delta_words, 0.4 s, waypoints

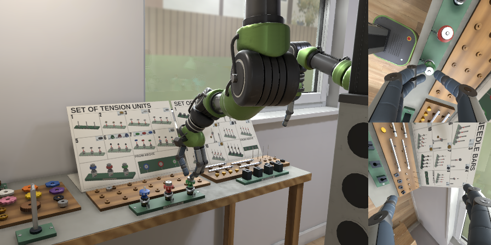R 358 167 1231, -28 72 64, -40 -69 60, 126, tips 0 -75 146, 12 74 147, -12 74 147. L 27 340 956, 0 100 0, -78 0 63, 14, tips 0 17 146, 12 -15 146, -12 -14 147. Base. Camera 423, 0 19 98, 100 -2 0

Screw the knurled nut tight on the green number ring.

R right 0t500500500i500500500m500500500 L right 0 tipaway 0 close 6t500496500i500503500m500504500 B500500500
